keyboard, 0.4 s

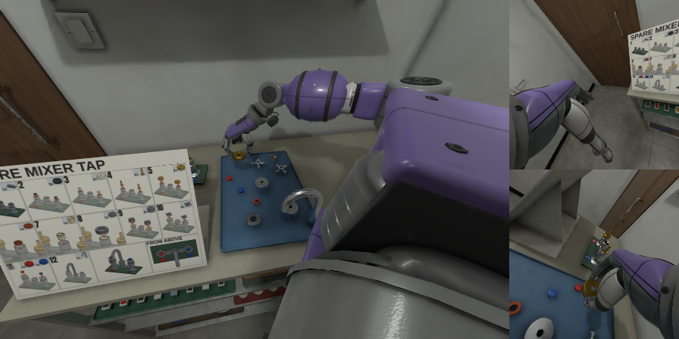R -54 356 464, 0 100 0, -100 0 4, 33, tips 15 22 124, 24 70 125, 6 70 125, -10 43 56. L -423 162 -172, 0 100 0, 86 0 -51, 96, tips 15 12 123, 21 -106 124, 4 -106 125, -13 -107 122. Base. Head -60 43. Camera 482, 0 68 74, 100 0 0

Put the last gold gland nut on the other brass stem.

R> a68 r23 w9 q17 x15
